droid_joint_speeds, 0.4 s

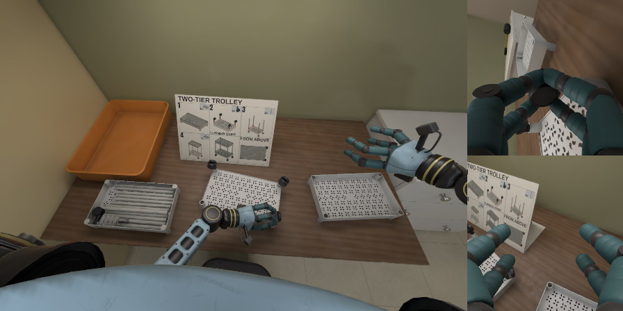R joints -21 38 27 129 79 -55 59, 470 -288 364, 75 52 -41, 57 -82 0, 69, tips 19 -43 131, 19 43 131, -19 43 131, -19 -43 131. L joints -15 0 -24 84 79 -48 -87, 322 -102 85, 23 -93 -28, -33 20 -92, 0, tips 21 4 127, 19 -6 128, -19 -14 131, -19 13 130. Torso joints 800. Base. Head 8 56. Camera 121 9 749, 55 8 -83, 14 -99 0

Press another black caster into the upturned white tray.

[0.01, 0.00, 0.00, -0.01, 0.00, 0.00, 0.00, 0.38, 0.000, 0.000, 0.000, 0.000, 0.000, 0.000, 0.000, 0.000, 0.000, 0.000, 0.000, 0.000, 0.02, -0.01, 0.00, -0.04, 0.02, 0.00, -0.03, 1.00, 0.000, 0.000, 0.000, 0.000, 0.000, 0.000, 0.000, 0.000, 0.000, 0.000, 0.000, 0.000, -0.001, 0.000, 0.000, 0.000, 0.00, 0.00]
